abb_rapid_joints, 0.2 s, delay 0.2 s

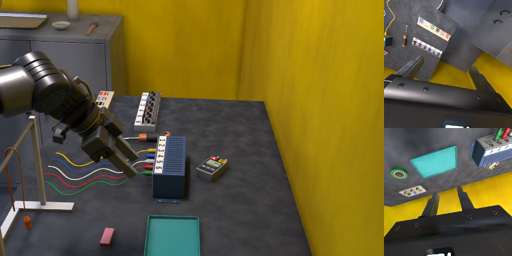R joints -18 59 10 128 -58 -45 110, 415 -455 1017, 62 -2 -79, 20 97 12, 44. L joints -32 134 40 115 -72 32 147, 443 389 1302, 0 0 -100, 0 100 0, 110. Torso joints 910. Camera 310 -1277 1533, 24 85 -46, 97 -25 4
T_ROB_R: MoveAbsJ [-17.7,58.7,9.8,128.5,-57.6,-44.6,110.0], vmax, fine, tool0;
T_ROB_R: g_MoveTo 43.9;
T_ROB_L: MoveAbsJ [-31.7,133.9,40.2,115.3,-72.4,32.1,147.1], vmax, fine, tool0;
T_ROB_L: g_MoveTo 110.0;
Set_torso [910.0];

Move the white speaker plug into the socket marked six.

T_ROB_R: MoveAbsJ [-11.2,40.0,-2.3,125.3,-46.3,-62.3,90.5], vmax, fine, tool0;
T_ROB_R: g_MoveTo 26.9;
